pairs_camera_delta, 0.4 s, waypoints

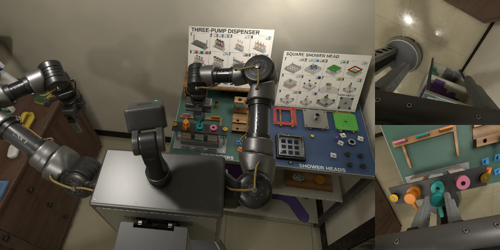R 55 -32 1257, 6 59 81, 99 9 -14, 27. L -447 -27 1152, 5 59 81, -5 -81 59, 110. Base. Camera 2057, -6 -59 -81

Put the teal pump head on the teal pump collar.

R: position x=+0 y=+5 z=+7 rotation rx=+0.1 ry=+0.0 rz=+0.0 grip=-6 | L: position x=+0 y=+0 z=+0 | base forward=+0 left=+0 turn_left=+0.0
